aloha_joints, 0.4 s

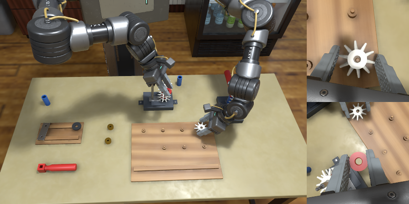R joints 99 6 -99 116 -62 -21 -36, 460 64 950, 30 41 -86, 80 -59 0, 27. L joints 90 22 -129 69 -41 42 -155, 564 185 792, -27 -42 -87, -85 53 0, 58. Torso joints 706. Base. Camera 1020 -176 1672, -57 19 -80, 29 96 2
[1.578, 0.385, -2.254, 1.199, -0.710, 0.725, -2.708, 0.52, 1.725, 0.106, -1.724, 2.028, -1.077, -0.359, -0.632, 0.25, 0.706, 0.000, 0.000, 0.000]

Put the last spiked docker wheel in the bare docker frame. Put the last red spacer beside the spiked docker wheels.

[1.578, 0.382, -2.254, 1.195, -0.711, 0.727, -2.708, 0.43, 1.808, -0.054, -1.691, 2.214, -1.198, -0.396, -0.244, 0.00, 0.707, 0.000, 0.000, 0.000]
